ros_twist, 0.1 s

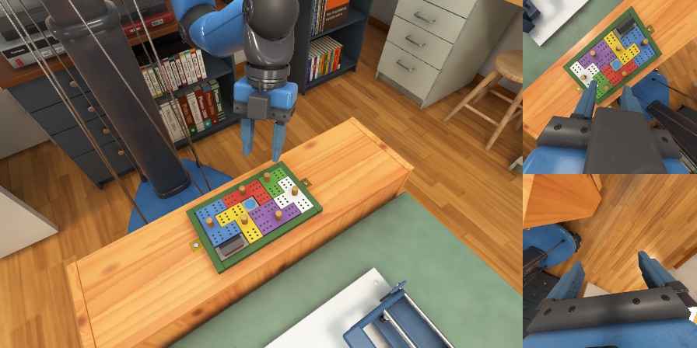R 512 -427 82, 1 0 -100, 71 -71 1, 94. L 507 164 129, 23 -26 -94, -76 -65 -1, 45. Base. Camera 807 -5 530, -51 28 -81, 53 84 -5

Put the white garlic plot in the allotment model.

right_twist: {linear: {x: 0.000, y: 0.000, z: 0.000}, angular: {x: 0.00, y: 0.00, z: 0.00}}
right_gripper: {position: 0.094}
left_twist: {linear: {x: -0.014, y: -0.009, z: 0.007}, angular: {x: 0.01, y: -0.01, z: 0.16}}
left_gripper: {position: 0.046}
cmd_vel: {linear: {x: 0.000, y: 0.000}, angular: {z: 0.00}}
